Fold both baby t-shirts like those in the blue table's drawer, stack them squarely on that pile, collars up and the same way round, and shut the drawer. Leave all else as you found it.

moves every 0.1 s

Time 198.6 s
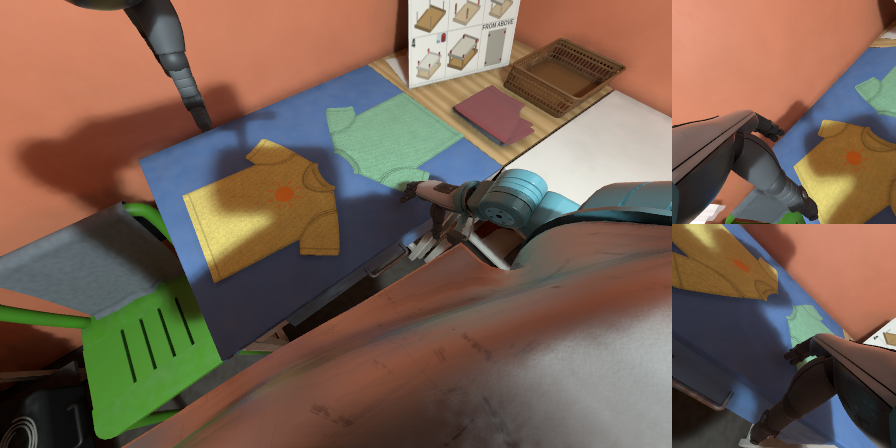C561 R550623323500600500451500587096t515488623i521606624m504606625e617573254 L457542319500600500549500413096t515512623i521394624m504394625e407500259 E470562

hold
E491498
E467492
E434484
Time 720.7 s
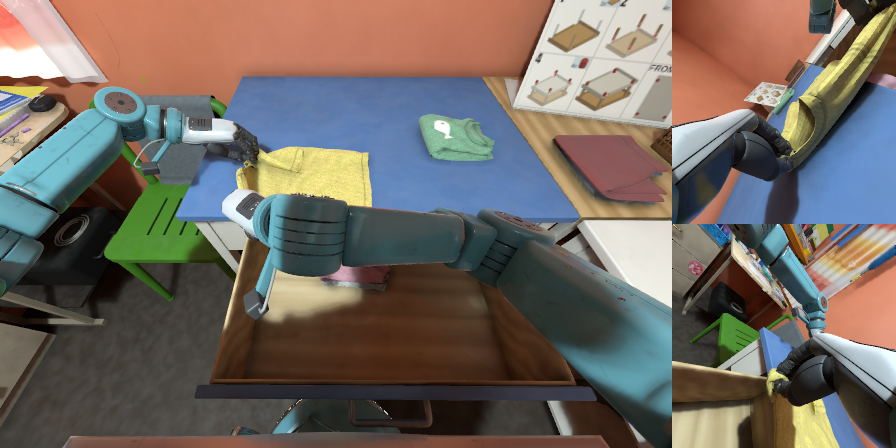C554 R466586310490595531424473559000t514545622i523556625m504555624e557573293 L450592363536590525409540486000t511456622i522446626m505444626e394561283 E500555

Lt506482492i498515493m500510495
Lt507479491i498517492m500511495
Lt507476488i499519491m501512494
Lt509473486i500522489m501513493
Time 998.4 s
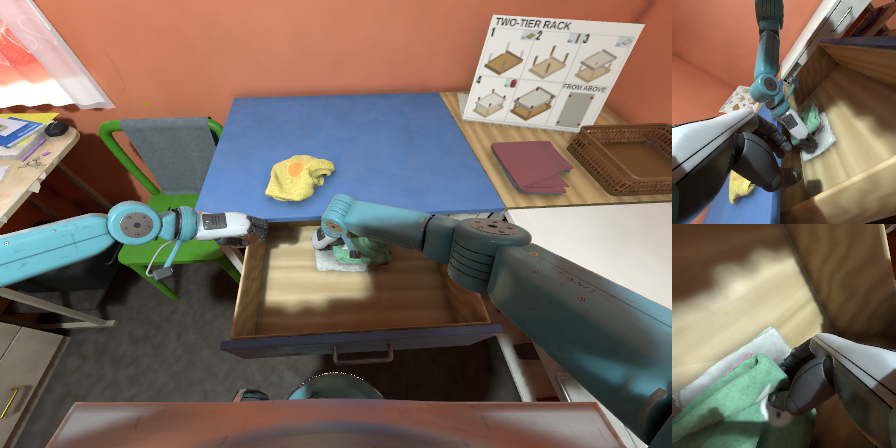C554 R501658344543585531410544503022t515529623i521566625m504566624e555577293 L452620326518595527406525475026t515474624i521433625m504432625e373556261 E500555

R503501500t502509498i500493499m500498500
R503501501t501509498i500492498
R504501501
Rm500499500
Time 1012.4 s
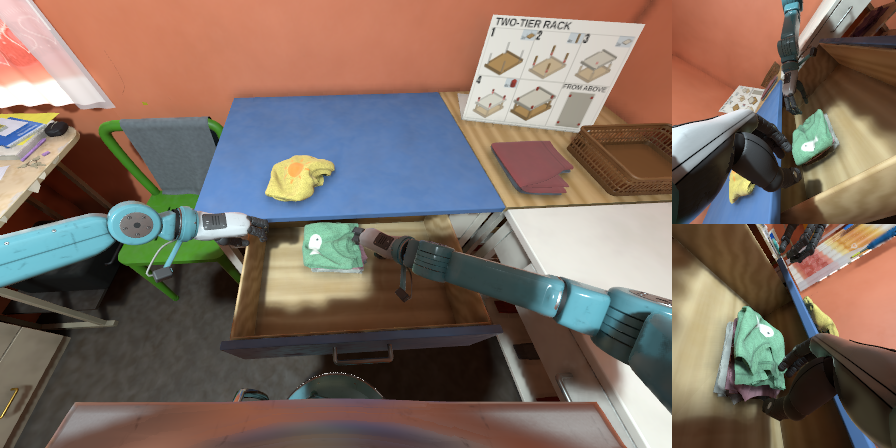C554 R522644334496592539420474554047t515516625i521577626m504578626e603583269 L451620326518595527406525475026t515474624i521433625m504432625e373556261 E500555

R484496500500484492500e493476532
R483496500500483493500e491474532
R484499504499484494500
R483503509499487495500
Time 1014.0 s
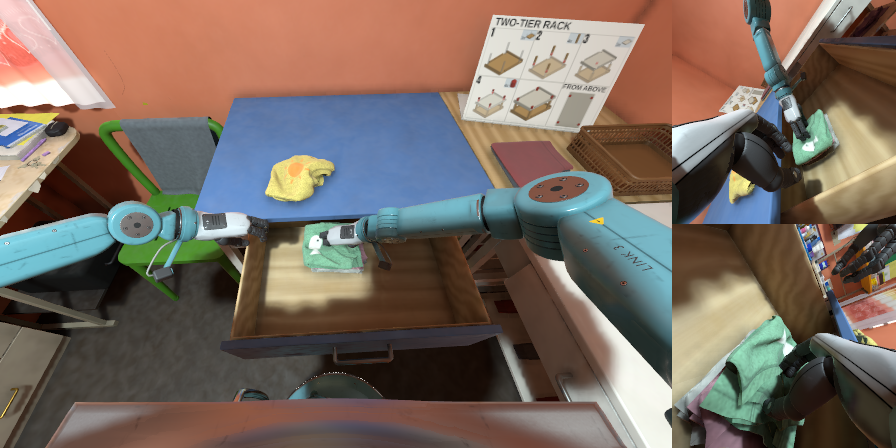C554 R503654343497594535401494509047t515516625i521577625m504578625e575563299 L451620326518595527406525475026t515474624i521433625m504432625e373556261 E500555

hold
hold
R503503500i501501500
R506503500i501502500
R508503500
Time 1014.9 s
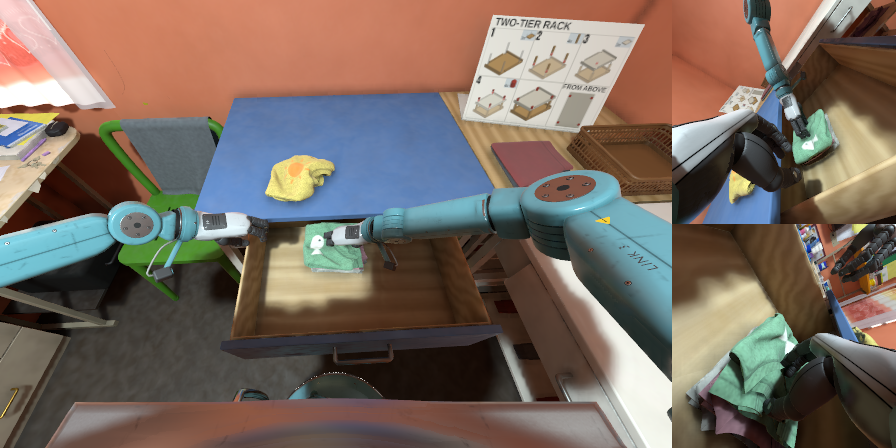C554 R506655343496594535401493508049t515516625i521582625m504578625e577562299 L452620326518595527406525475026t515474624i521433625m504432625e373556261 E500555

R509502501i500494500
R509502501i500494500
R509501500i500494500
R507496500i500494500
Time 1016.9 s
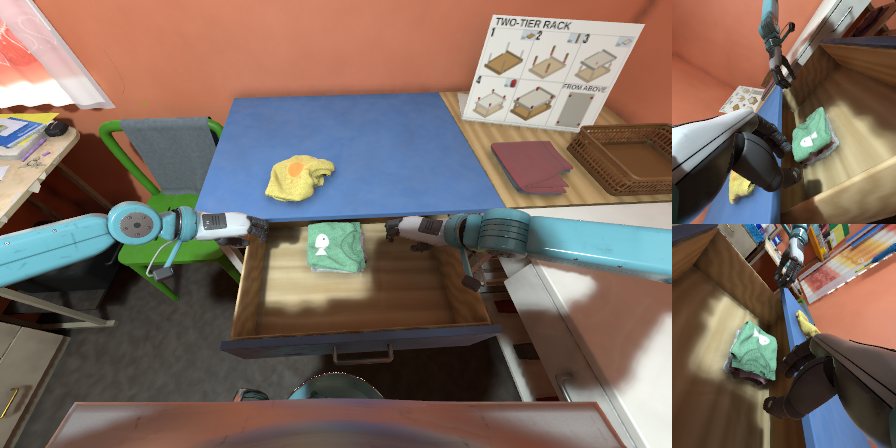C554 R541624326495596528411483543042t515518625i521575625m504576625e623553267 L452620326518595527406525475026t515474624i521433625m504432625e373556261 E500555

R524482487497510505500
R515489492498506503500
R505496497
hold
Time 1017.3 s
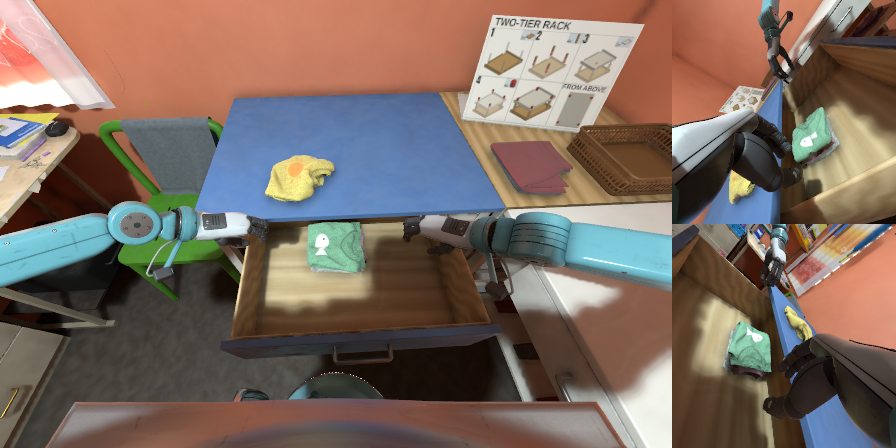C554 R548618321493596526418479553042t515518625i521575625m504576625e628550259 L451620326518595527406525475026t515474624i521433625m504432625e373556261 E500555

R500500500500500500500
hold
R493505499499503500500t500501500i500499500m500499500
R480513497496507501500t500509498i500494499m500497499
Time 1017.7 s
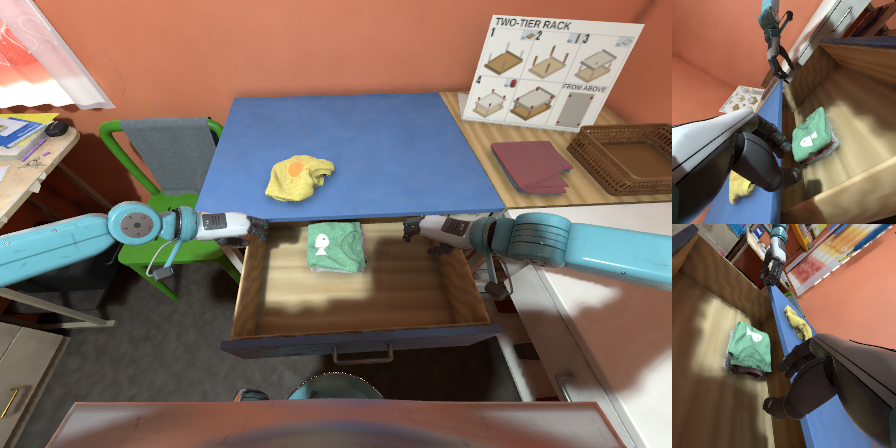C554 R547619321493596526419480554042t515518625i521575625m504576625e627551260 L451620326518595527406525475026t515474624i521433625m504432625e373556261 E500555

R470519495494511502500t500502500i500498500m500498500
R467520495494513502500t500504500i500496500m500495500
R467520494494513502500i500496500
R467520494494512502500t500504500m500495500e475531515
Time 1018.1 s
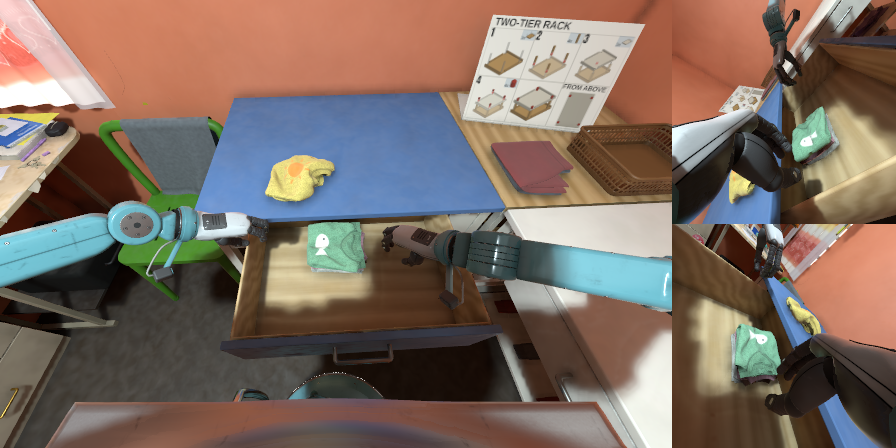C554 R535627319494598518429483569032t515523624i521570625m504571625e620564266 L451620326518595527406525475026t515474624i521433625m504432625e373556261 E500555

R467521494494512502500t500504500i500496500m500495500e473530514
R467521495494512502500t500504500i500496500m500495500e471531512
R470525494494512502500t500504500i500496500m500495500e471531507
R475530494496510502500t500504500i500496500m500495500
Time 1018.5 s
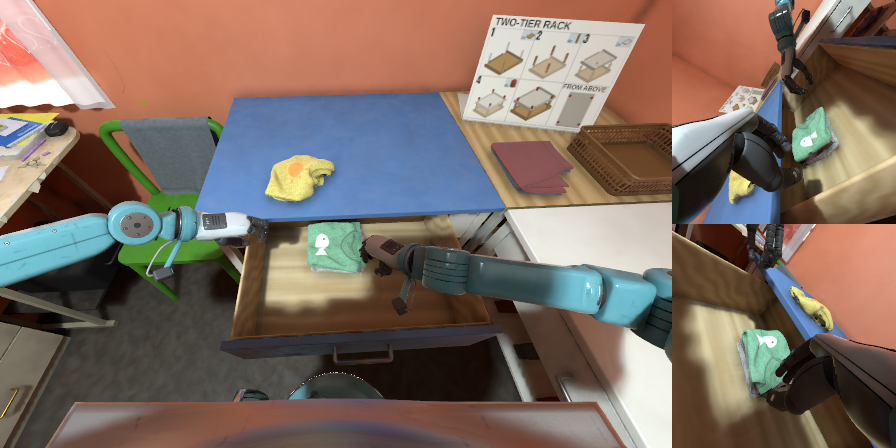C554 R521636316493599510443488581022t515528624i521565625m504565625e608577271 L452620326518595527406525475026t515474624i521433625m504432625e373556261 E500555

R479535493497509501500t500504500i500496500m500496500
R480537493497508500500t500504500
R484533494497506500500t500506498i500496499m500498499
R492525497499503501500t499501500i500499500m500499500
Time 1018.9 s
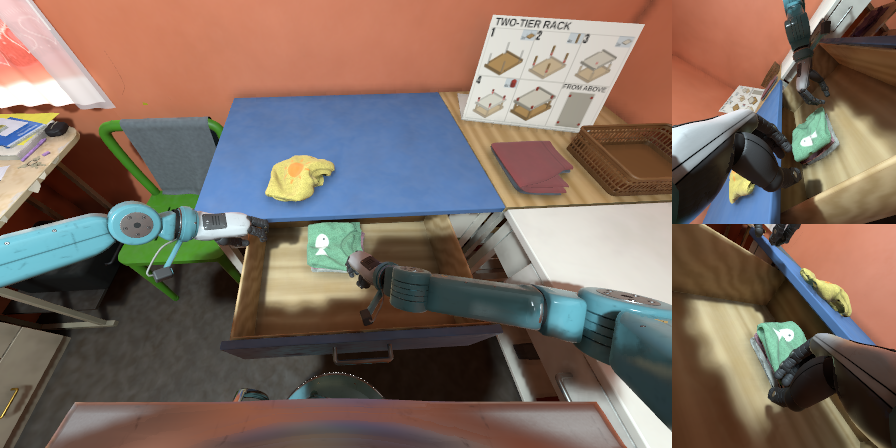C554 R514649314493600506452491587014t516532624i521561625m504561625e597588269 L451620326518595527406525475026t515474624i521433625m504432625e373556261 E500555

R498516501t500505498i500497499m500498499
R499507506t501511497i500493498m500496499
R499501510t500499500i500501500m499500500e497497507
R500499511t500502500i500499500m500499500e498496509
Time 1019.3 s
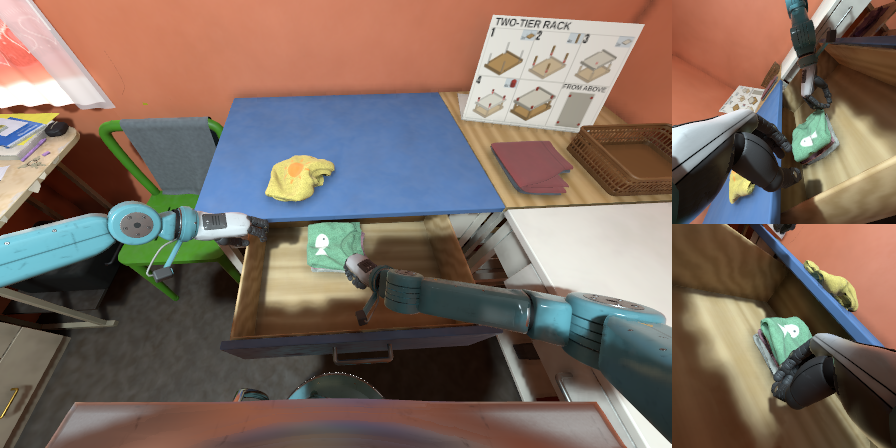C554 R512655315492600506454491588001t516540622i521556624m504558624e595589269 L451620326518595527406525475026t515474624i521433625m504432625e373556261 E500555

R500500510t499493503i500505502m500503501
R500500509
R499499510t500496501
R499500510
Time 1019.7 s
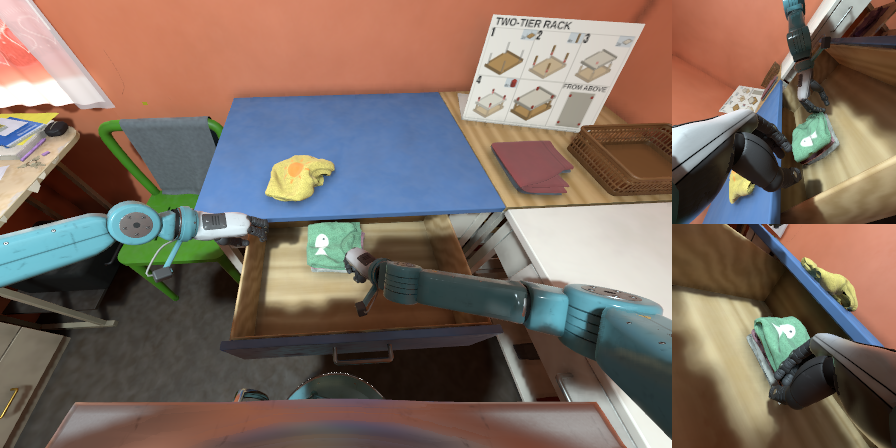C554 R512654319493600506454491588012t515534625i521561626m504560625e594588272 L451620326518595527406525475026t515474624i521433625m504432625e373556261 E500555

R500499505
R501496497
R501493490
R501492488
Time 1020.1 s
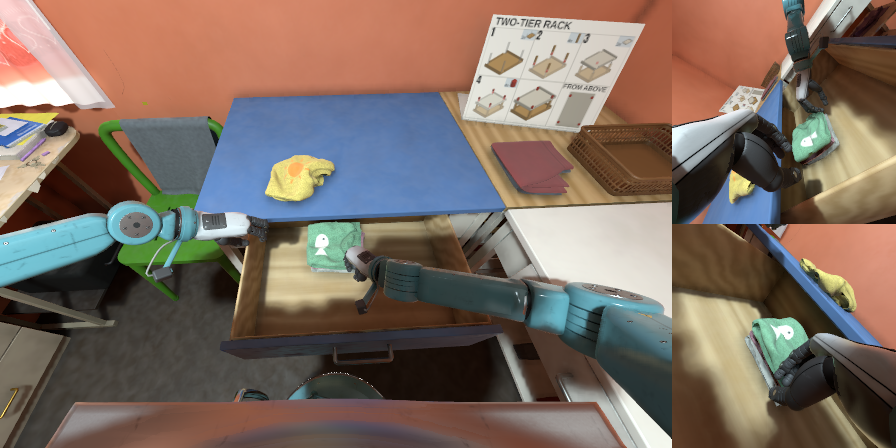C554 R512653319492600506453491588012t515534624i521561626m504561625e595588271 L451620326518595527406525475026t515474624i521433625m504432625e373556261 E500555

R501486492t500495500i500505500m500505500
R501475498501500500500
R501466503e508487508
R501463505501500501500t500498500e508485510
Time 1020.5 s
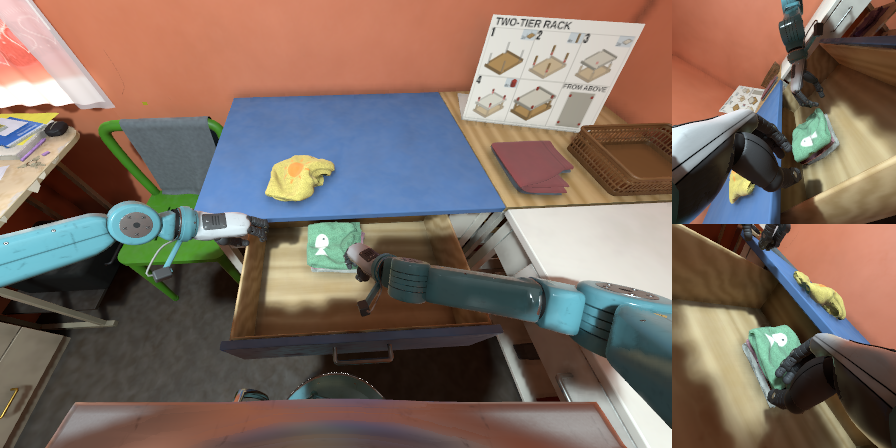C554 R513643317492599507454490588021t515529624i521565626m504565625e598585272 L451620326518595527406525475026t515474624i521433625m504432625e373556261 E500555

R501463505502500501500e507486510
R501463505e506487509
R501463505501500500500e505486509
R501463505501500501500e504485509
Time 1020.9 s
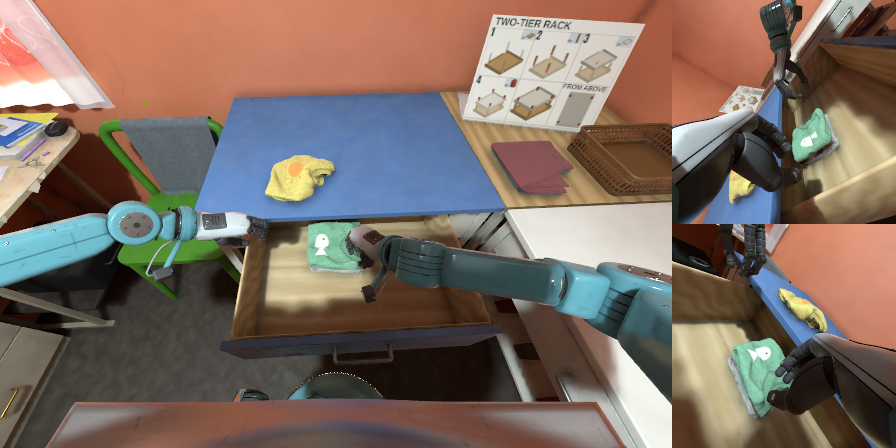C554 R513628320491599510454487588022t515528624i521566626m504566625e600580276 L451620326518595527406525475026t515474624i521433625m504432625e373556261 E500555

R502462508502500501500t500494500i500505500m500506500e505484510
R505461516503499500500i500506500e506481512
R507461521503498500500t500495500e506478512
R507460522504498500500e507477511
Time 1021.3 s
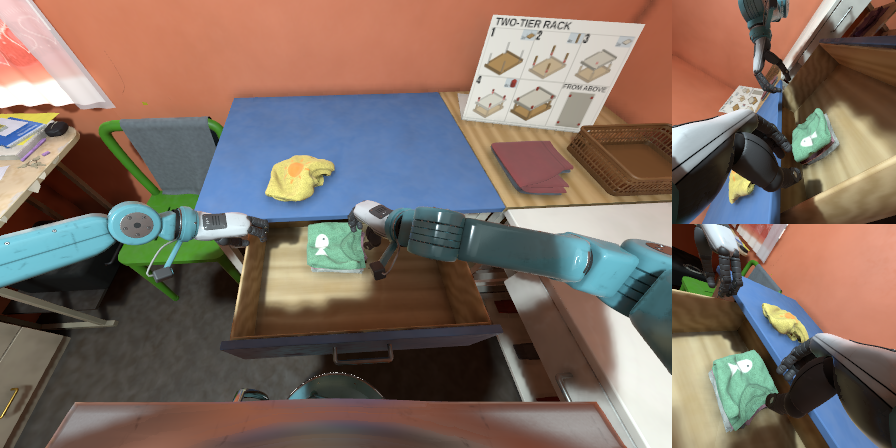C554 R515612326490599513453484587033t515523624i521571626m504571625e603572280 L452620326518595527406525475026t515474624i521433625m504432625e373556261 E500555

R506460522504497500500
R506460522503497500500
R505468518502498501500
R503484509
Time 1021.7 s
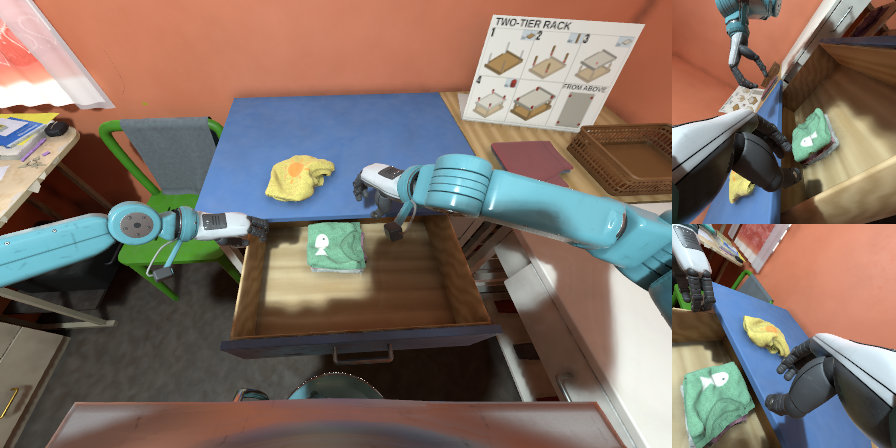C554 R517598333490598517450480584034t515522624i521572626m504571625e605563284 L451620326518595527406525475026t515474624i521433625m504432625e373556261 E500555

R501496502501500500500
hold
hold
L502487505498495500500t500502500i500497500m500498500
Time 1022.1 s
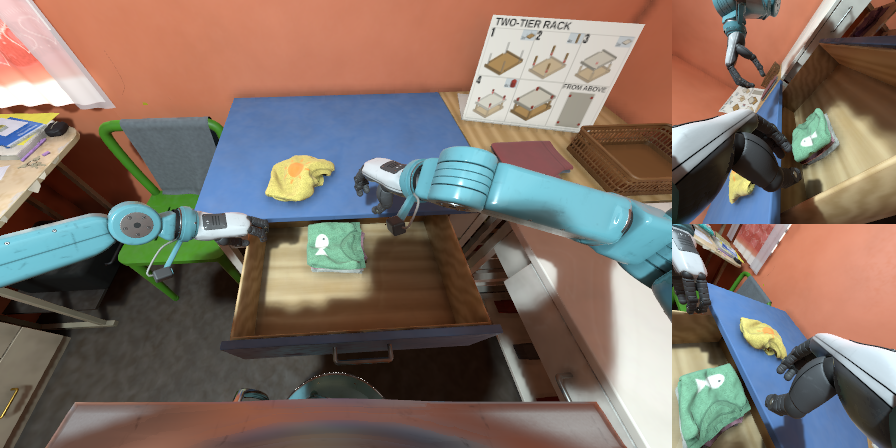C554 R518595335489598518450479584034t515522624i521572626m504571625e605563284 L452620326518595527406525475026t515474624i521433625m504432625e373556261 E500555

L505474510495490500500t500505500i500494500m500495500
L506467513494488500500i500495500
L506467513494487499500
L506467514494487499500
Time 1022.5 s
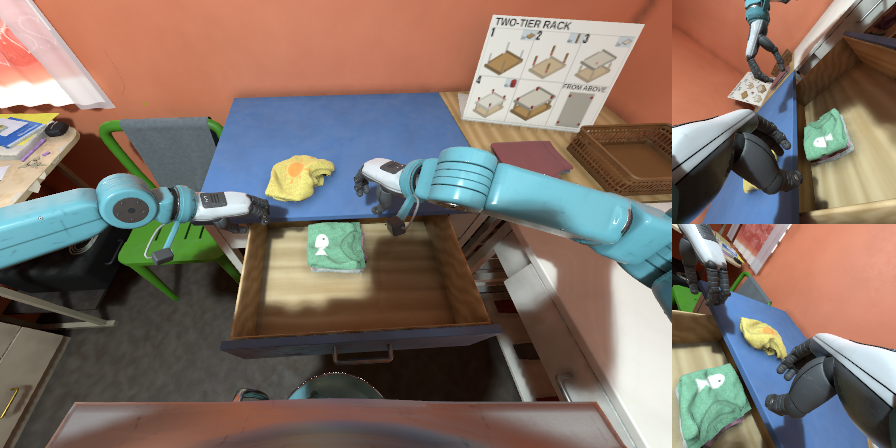C554 R518595335489598518450479584034t515522624i521572626m504571625e605563284 L453610330515596523411523462035t515478624i521428625m504428625e373552264 E500555

L506469514494487499500t500502500i500499500m500499500
L508473520495486499500
L510477525495485499500
L511479529496484499500e514497524
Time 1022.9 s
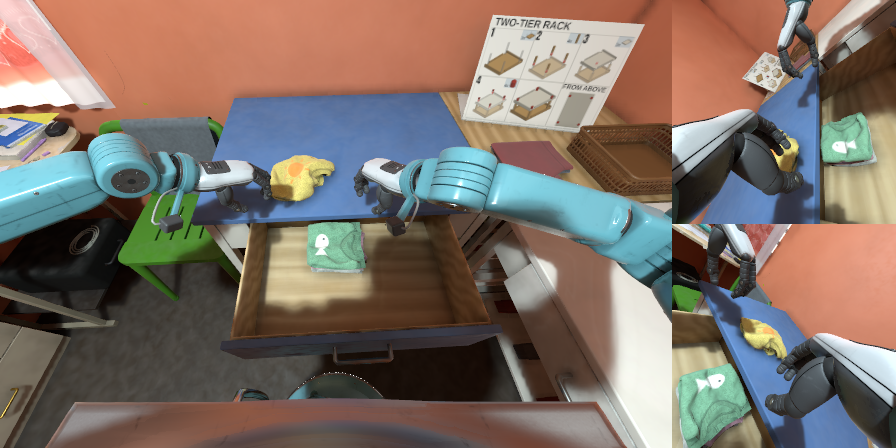C554 R518595335489598518450479584034t515522624i521572626m504571625e605563284 L457597338512598517422520441038t515480624i521427625m504427625e376551270 E500555

L510480529496483498500
L510480529496483498500
L510481527496485498500
L507488517498491499500
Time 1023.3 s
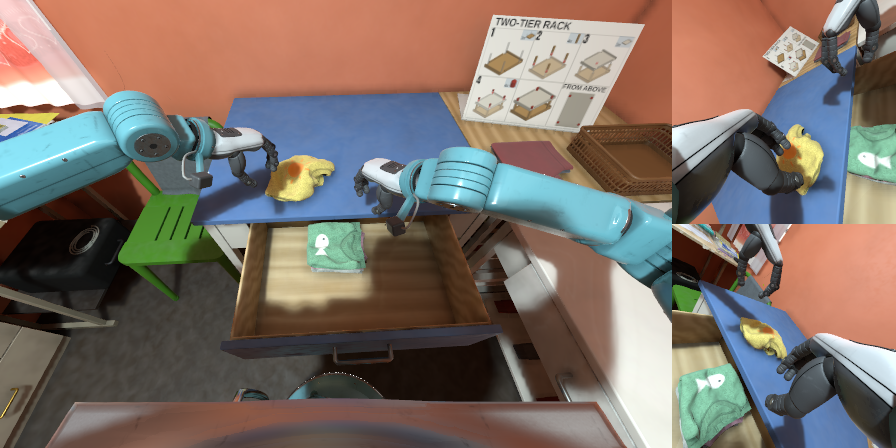C554 R518595335489598518450479584034t515522624i521572626m504571625e605563284 L461589350511598514438517423038t514480624i521427625m504427625e383550280 E500555

L502495506500496500500
hold
L500500500
hold
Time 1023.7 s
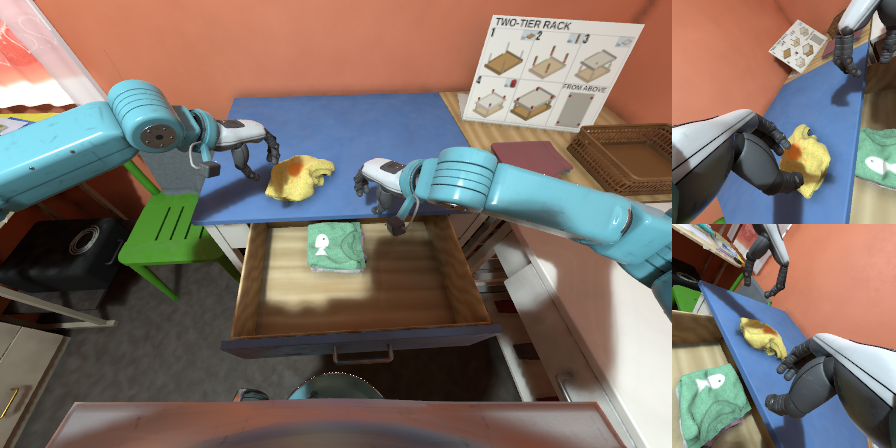C554 R518595335489598518450479584034t515522624i521572626m504571625e605563284 L462587351510598514441517421038t514480624i521427625m504427625e385550281 E500555

B500503498
B499514493
B497529486
B496542480
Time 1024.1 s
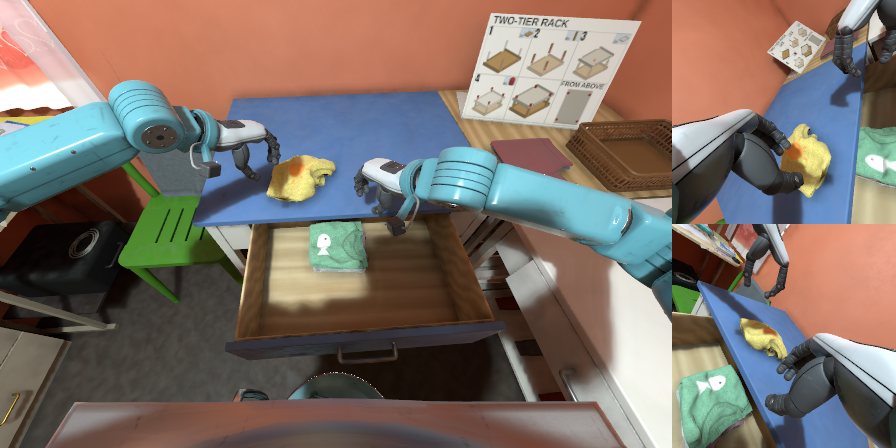C554 R517595335489598518450479584034t515522624i521572626m504571625e604563284 L461587351510599514441517421038t515480624i521427625m504427625e384550281 E500555

B496552475
B496557472
B496558471
B496555473
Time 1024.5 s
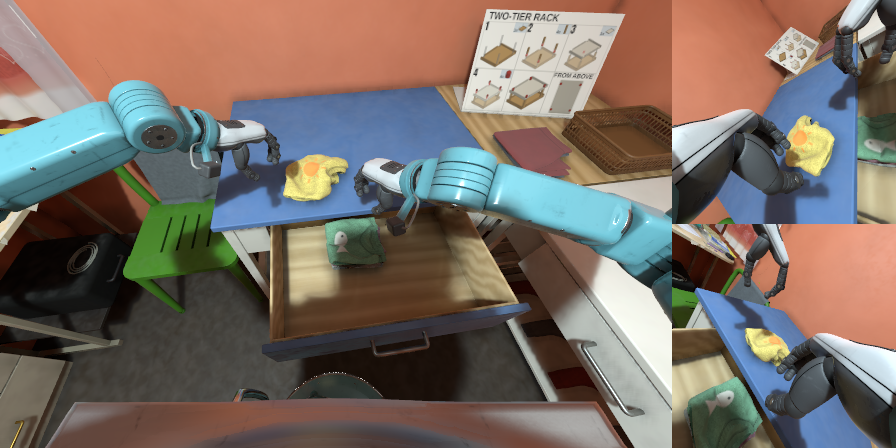C554 R518595335489598518450479584034t515522624i521572626m504571625e603563283 L462588351510598514441517421038t514480624i521427625m504427625e382550282 E500555

L500500500 B496547477
B497535483
B498521489
hold
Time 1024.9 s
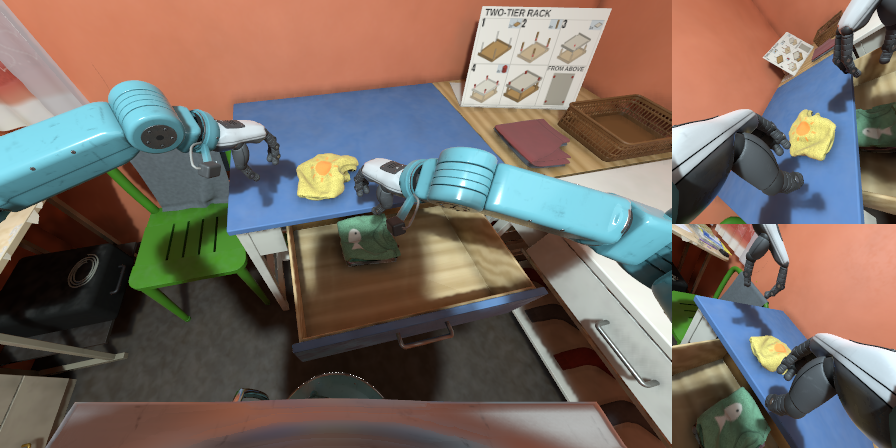C554 R518595335490598518450479584034t515522624i521572626m504571625e606563284 L462588352511598514441518421038t514480624i521427625m504427625e385550281 E500555

hold
R509503492506502504500t500499500i500501500m500501500 B500500500
R515506484512503507500t500495500i500504500m500504500
R518507479515504509500m500504500
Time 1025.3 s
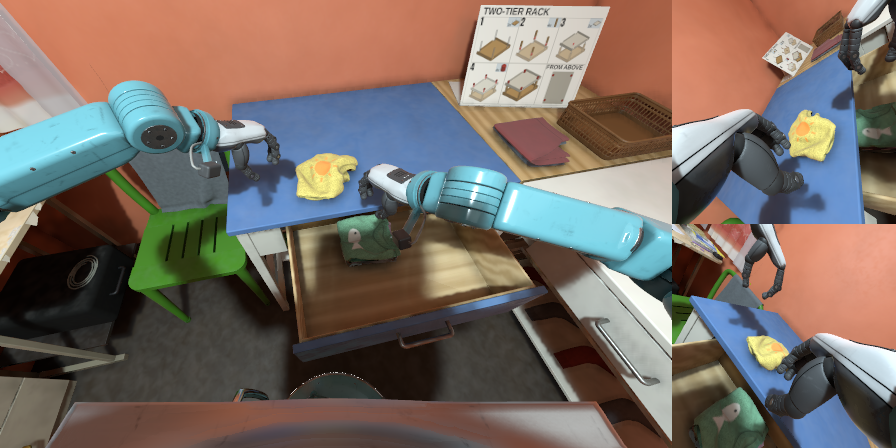C554 R520596332485595526453470583037t515521624i521573626m504573625e610566278 L462588351510598514441517421038t514480624i521427625m504427625e385550281 E500555

R519507479516504509500t500497500
R519508480516504509500
R517507480516504509500
R517507480515504510500
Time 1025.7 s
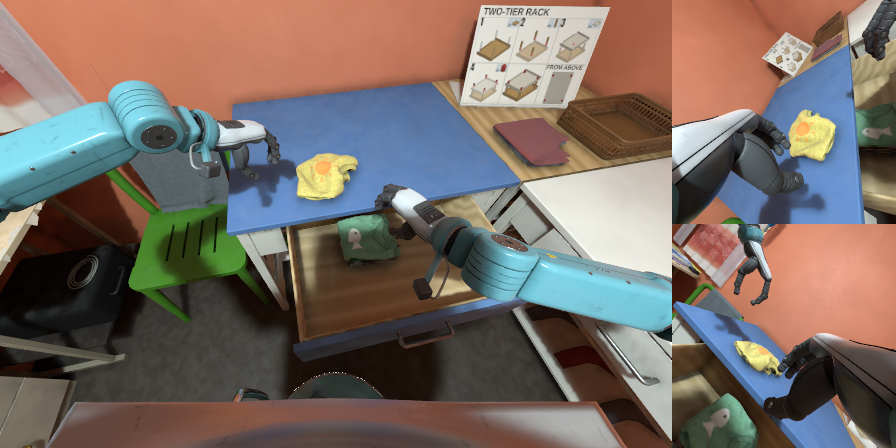C554 R527599324476585548463447576042t515518624i521576626m504576625e619572260 L462588351510598514441518421038t514480624i521427625m504427625e385550281 E500555

R518508480515504510500
R519509480515504509500
R518509480516504509500e508503463
R518510481516504509500
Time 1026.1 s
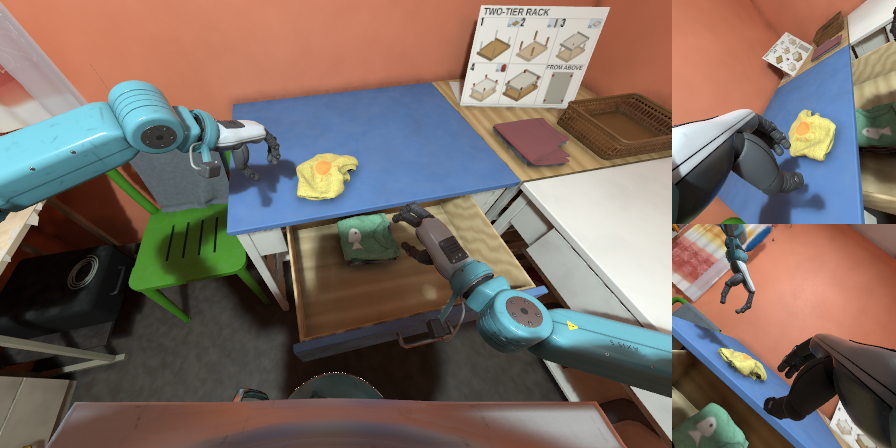C554 R535601317469568566475427564042t515518624i521576626m504576625e623574243 L462588351510598514441518421038t514480624i521427625m504427625e385550281 E500555

R517510479515504508500
R516511471512504505500
R515512462509503503500
R515513458507504501500
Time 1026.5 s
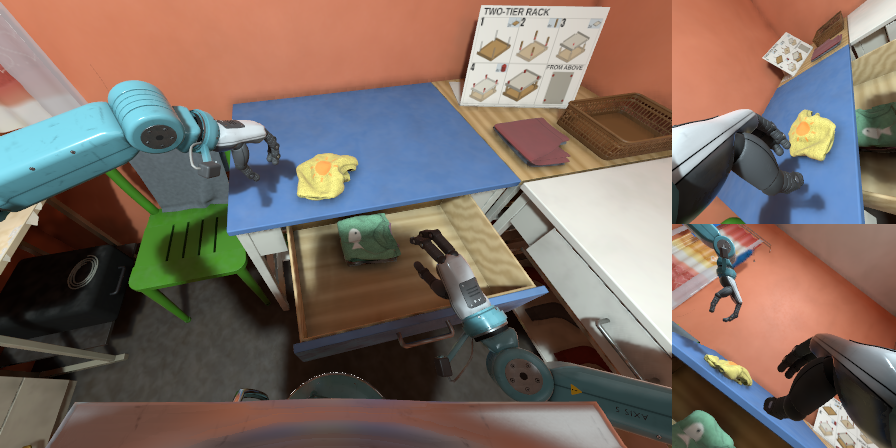C554 R540604307467554577484416552042t515518624i521576626m504576625e625573232 L462587351510598514441517421038t514480624i521427625m504427625e385550281 E500555

R516513457506504500500
R516514457506504500500
R516514458506504500500
R515514458506505500500
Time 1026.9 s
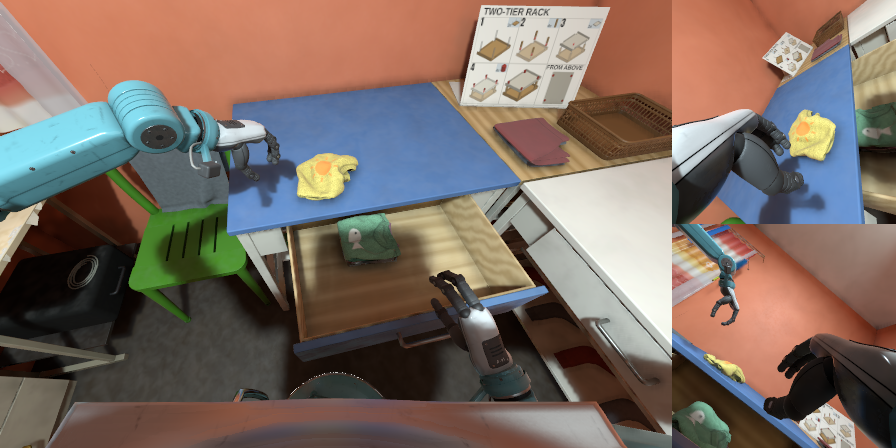C554 R547609290471547583487412545042t515518624i521576626m504576625e625572225 L462587351510598514441518421038t514480624i521427625m504427625e385550281 E500555

R515513458506505500500
R515514458506505500500
R515516461506504500500
R509526474504504500500
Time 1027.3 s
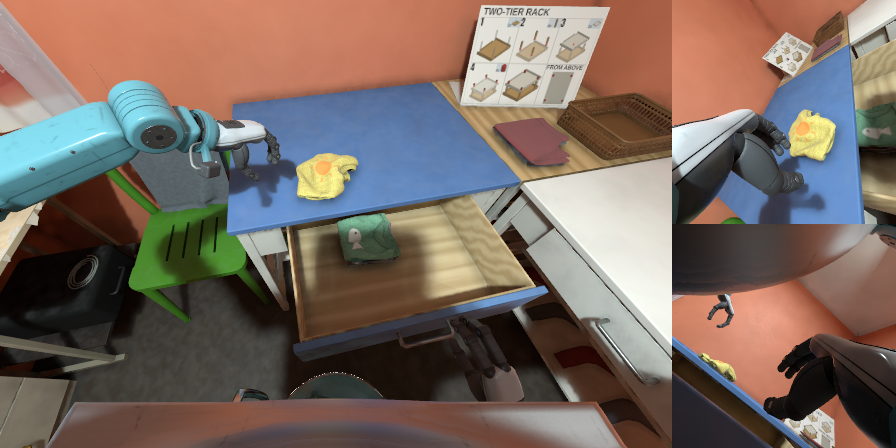C554 R553614272476539589490408538042t515518624i521576626m504576625e623573218 L462587351510598514441517421038t514480624i521427625m504427625e385550281 E500555

R503537488503503500500
R499544496
R499545497501502500500
R499544497501503500500
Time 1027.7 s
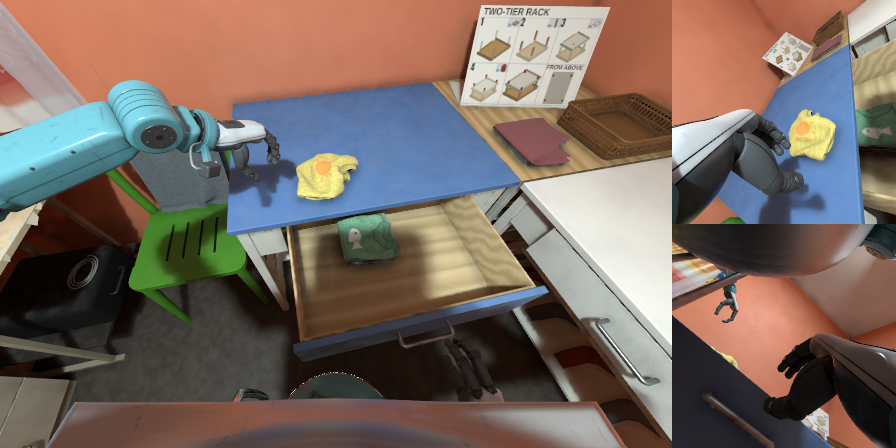C554 R555631266478535591492406534042t515518624i521576626m504576625e614584215 L462587351510598514441517421038t514480624i521427625m504427625e385550281 E500555

R499541497
R499526499500501500500
hold
R500501500
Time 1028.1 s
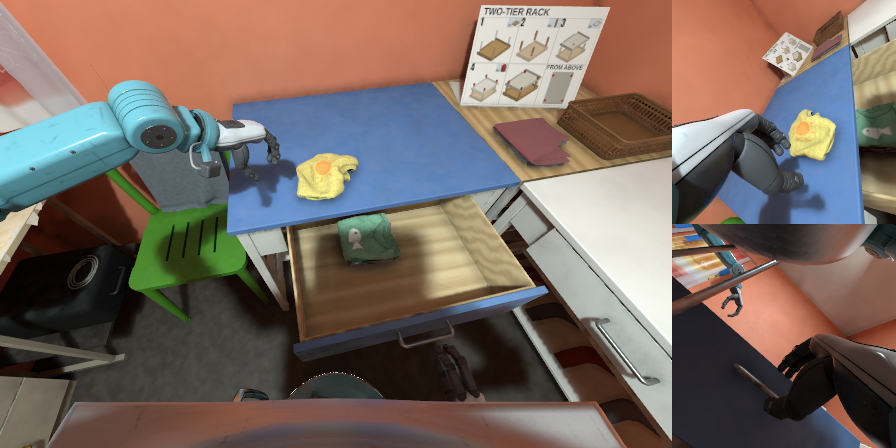C554 R554643266480533592493406533042t515518624i521576626m504576625e607592214 L462587351510598514441517421038t514480624i521427625m504427625e385550281 E500555

hold
hold
R499502507
R497505514
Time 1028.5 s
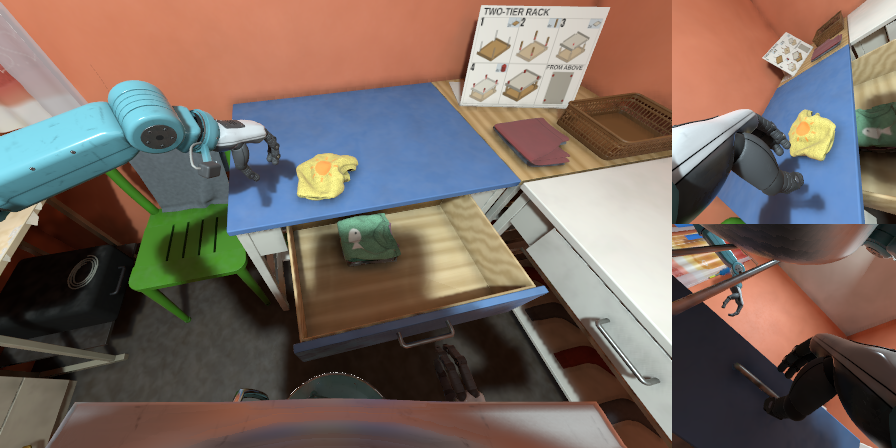C554 R554643266480534592493406533042t515518624i521576626m504576625e607592214 L462587351510598514441517421038t514480624i521427625m504427625e385550281 E500555

R496506517
R496505517
R497505517
R497505516
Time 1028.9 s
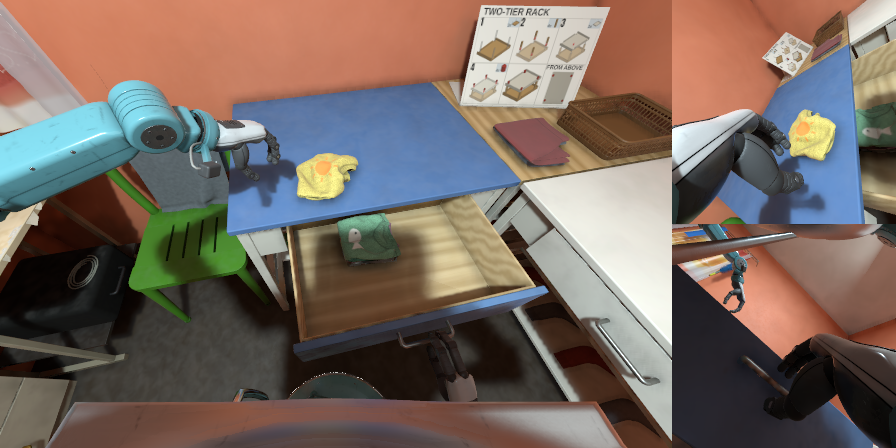C554 R553645274480534592493406533042t515518624i521576626m504576625e605594217 L462587351510598514441517421038t514480624i521427625m504427625e385550281 E500555

R498503510
hold
hold
R500500500t500503500i500496500m500497500
Rt500505500i500494500m500495500
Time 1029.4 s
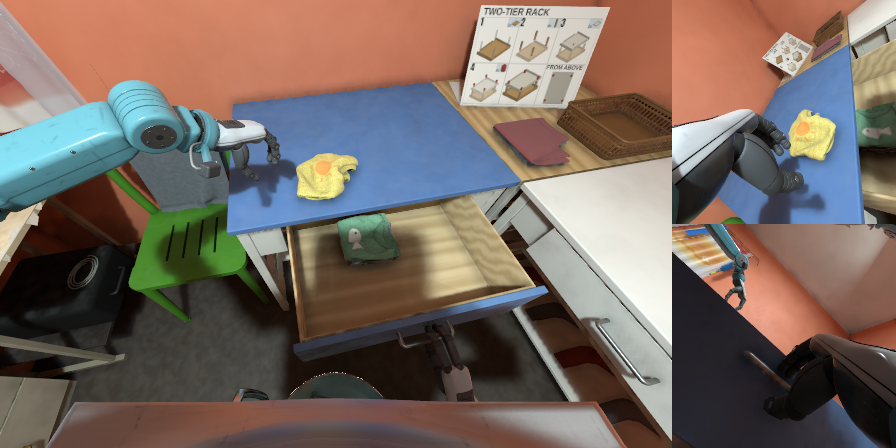C554 R552646276480534592493406533042t515518624i521575626m504576625e604595218 L462587351510598514441517421038t514480624i521427625m504427625e385550281 E500555

Rt500505500i500494500m500495500
Rt500504500i500494500m500495500
Rt500504500i500494500m500495500
Ri500494500m500495500
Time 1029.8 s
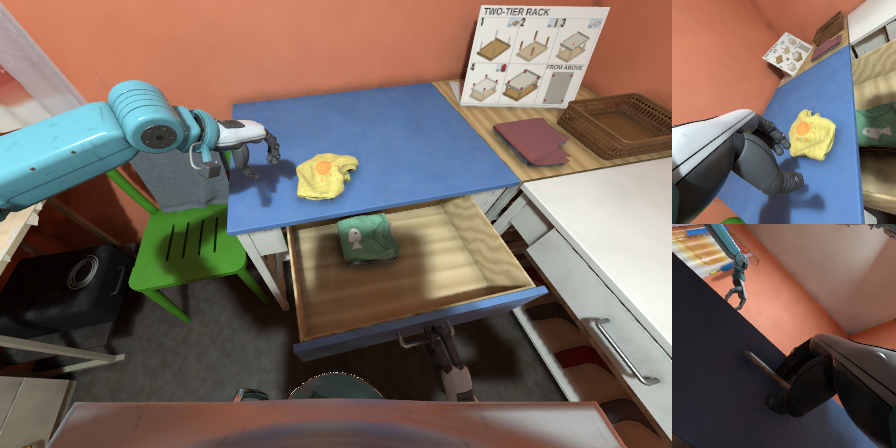C554 R552646276480534592493406533030t515524624i521568626m504569625e604595218 L462587351510598514441517421038t514480624i521427625m504427625e385550281 E500555

Rt500504500i500494500m500495500
Rt500504500i500494500m500495500
Rt500504500i500494500m500495500
Rt500504500i500494500m500495500
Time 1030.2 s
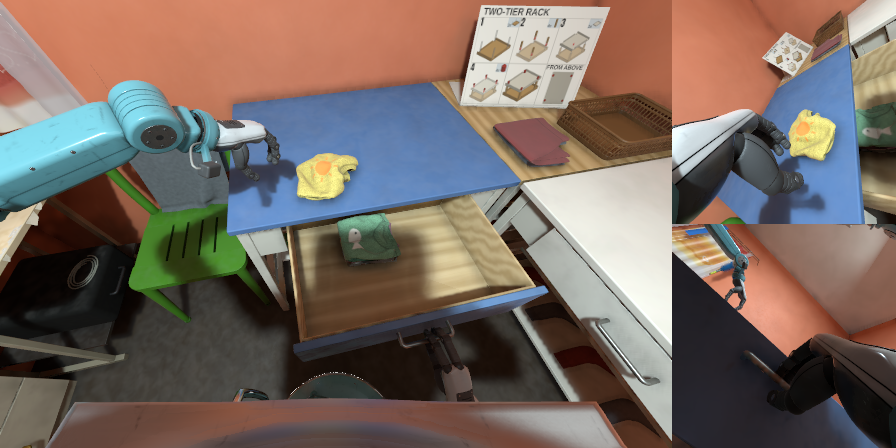C554 R552646276480534592493406533018t515528624i521560626m504563625e604595218 L462587351510598514441517421038t514480624i521427625m504427625e385550281 E500555

Rt500504500i500493499m500495500
Rt500504500i500493499m500495500
Rt500504500m500495500
Rt500505500i500500499m500495500
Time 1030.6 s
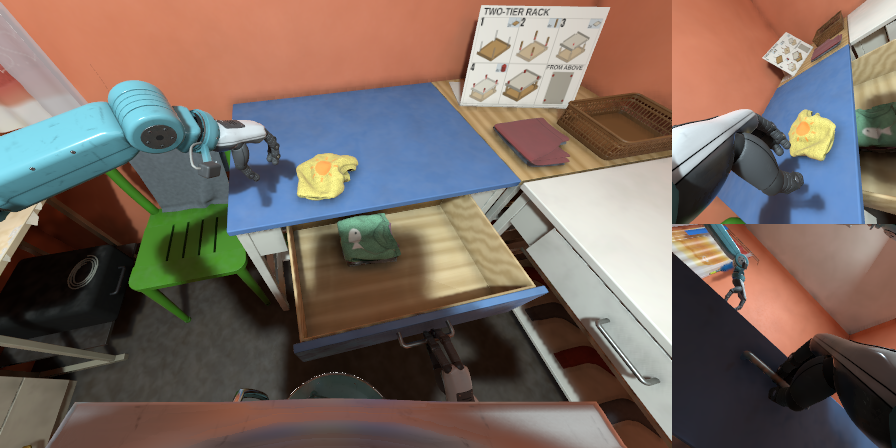C554 R552646276480534592493406533006t515533624i521554626m504556625e604595218 L462587351510598514441517421038t514480624i521427625m504427625e385550281 E500555

Rt500505500i500500499m500495500
Rt500505500m500496500
Rt500505500i500501500m500499499
Rt500501500m500498499
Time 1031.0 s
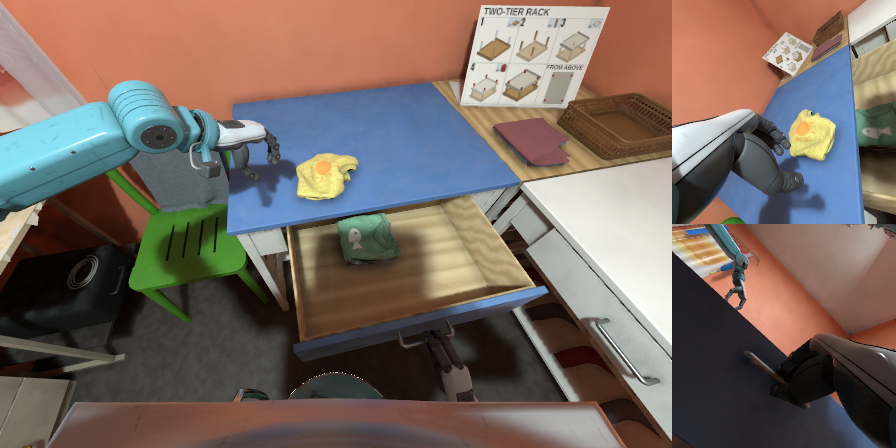C554 R552646276480534592493406533000t515538625i521555625m504552626e604595218 L462587351510598514441517421038t514480624i521427625m504427625e385550281 E500555

Rt501512495i499492497m500494497
Rt503524489i498484493m501490495
Rt504532483i498479490m501487493
Rm501490494
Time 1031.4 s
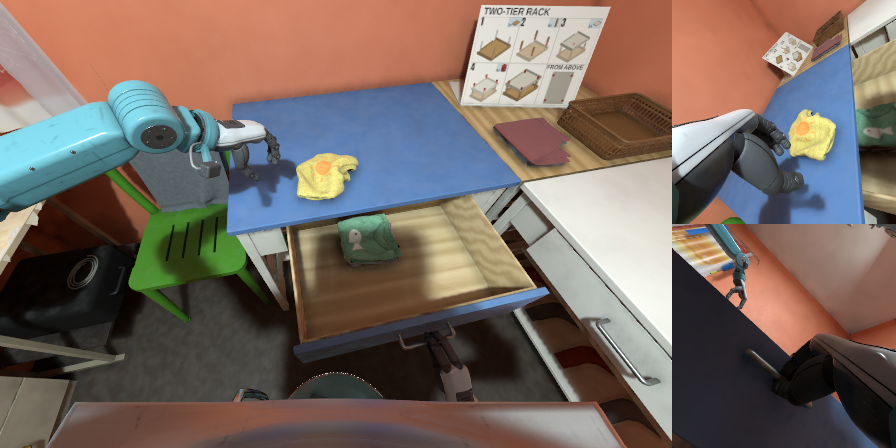C554 R552646276480534592493406534000t516542623i520550624m506547624e604595218 L462587351510598514441517421038t514480624i521427625m504427625e385550281 E500555

Rm500492496
Rm499492495
R499498500
R499498504
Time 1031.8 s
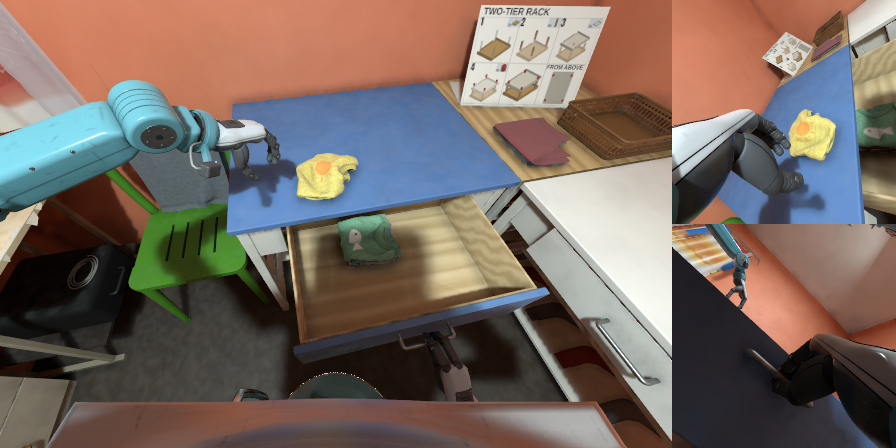C554 R552647277480534592493406534000t515543623i521550624m504546623e604595218 L462587351510598514441517421038t514480624i521427625m504427625e385550281 E500555

R498498506m501493496
R498498508i498483491
R498498510t505529485
R498498512
